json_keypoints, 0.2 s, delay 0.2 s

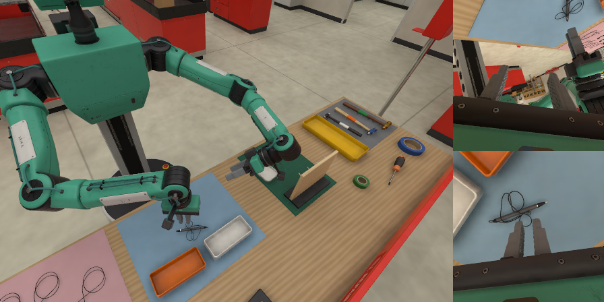R 676 6 62, 4 -1 -100, -62 -78 -2, 14. L 664 210 158, -43 -67 -60, 53 -73 44, 60. Camera 1012 -112 779, -52 44 -73, 60 80 5
{"right": {"points": [670.9, 7.7, 181.9, 686.4, 19.6, 62.3, 665.3, -7.0, 61.7]}, "left": {"points": [715.9, 290.6, 230.2, 684.9, 180.7, 175.8, 642.9, 239.0, 140.7]}}

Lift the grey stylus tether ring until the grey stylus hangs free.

{"right": {"points": [675.0, 7.0, 162.3, 687.1, 19.8, 42.4, 664.2, -5.3, 42.2]}, "left": {"points": [715.8, 290.6, 230.1, 684.9, 180.7, 175.8, 642.9, 238.9, 140.6]}}
